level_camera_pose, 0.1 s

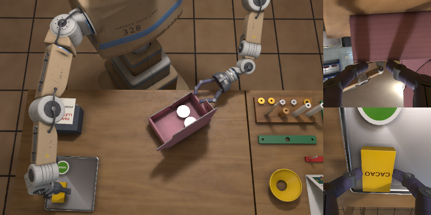R -411 1264 47, 0 99 -10, 100 0 -3, 45, tips 0 -31 146, 0 31 147. L 167 1220 442, -83 20 -51, 52 -1 -85, 27, tips 0 22 145, 0 -22 146. Base. Camera 2103, 0 95 31, 100 0 0
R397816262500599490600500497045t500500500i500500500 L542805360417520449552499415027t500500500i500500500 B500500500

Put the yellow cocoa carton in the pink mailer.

R398811262500599490600500497030t500510498i500486497 L542806361417521448553500415027i500501500
